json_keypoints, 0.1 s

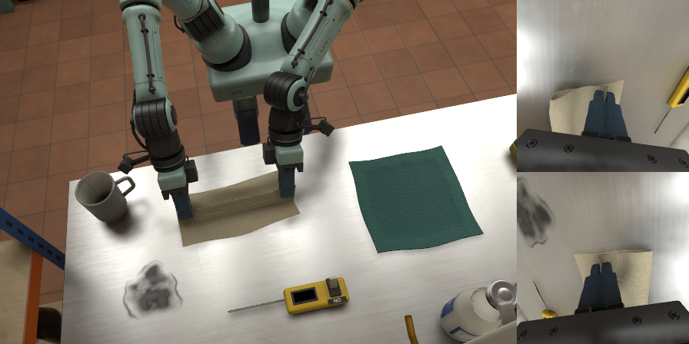R 482 -281 30, 43 1 -90, -90 -1 -43, 4. L 479 -62 31, 43 -10 -90, 90 2 43, 4. Camera 894 -147 820, -51 4 -86, 19 98 -7
{"right": {"points": [430.2, -282.0, 138.3, 492.2, -280.8, 34.9, 470.8, -281.1, 24.8]}, "left": {"points": [427.4, -49.8, 138.9, 489.2, -61.8, 36.0, 467.8, -62.1, 25.9]}}

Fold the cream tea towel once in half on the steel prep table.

{"right": {"points": [437.7, -283.0, 139.2, 510.7, -282.0, 41.6, 471.4, -282.7, 22.0]}, "left": {"points": [435.5, -49.5, 139.0, 508.2, -60.9, 41.6, 468.8, -61.5, 22.2]}}
